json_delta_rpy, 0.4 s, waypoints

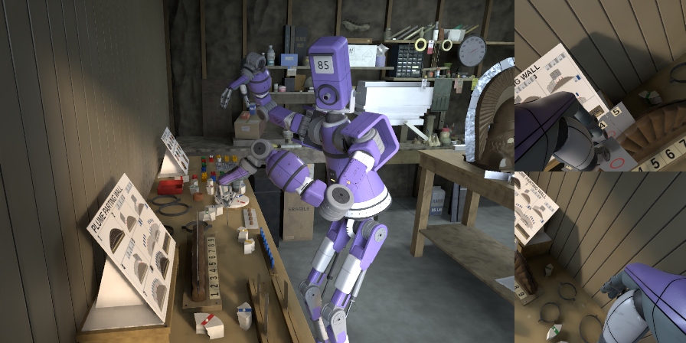R 334 -371 542, 1 0 -100, 100 0 1, 96, tips 15 -12 123, 21 106 124, 4 106 125, -13 107 122. L 562 100 270, 7 -2 -100, -95 29 -7, 0, tips 15 -41 124, 23 -51 125, 8 -51 124, -10 -42 56. Base. Camera 986 1230 737, -41 -87 -28, -90 43 1

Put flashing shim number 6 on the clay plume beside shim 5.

{"right": {"position": {"x": -0.1, "y": 0.0, "z": 0.0}, "rotation": {"roll": 0.1, "pitch": 0.0, "yaw": 0.0}, "thumb": {"thumb_x": -0.1, "thumb_y": 0.1, "thumb_z": 0.0}}, "left": {"position": {"x": 35.0, "y": -88.2, "z": -12.6}, "rotation": {"roll": 0.0, "pitch": -0.1, "yaw": -0.1}, "thumb": {"thumb_x": 2.7, "thumb_y": -21.9, "thumb_z": -9.7}, "index": {"index_x": -2.6, "index_y": 11.8, "index_z": -5.1}, "middle": {"middle_x": -2.5, "middle_y": 10.3, "middle_z": -5.1}, "ring": {"ring_x": 0.0, "ring_y": 0.0, "ring_z": -0.1}}, "base": {"forward": -0.1, "left": 0.0, "turn_left": 0.0}}
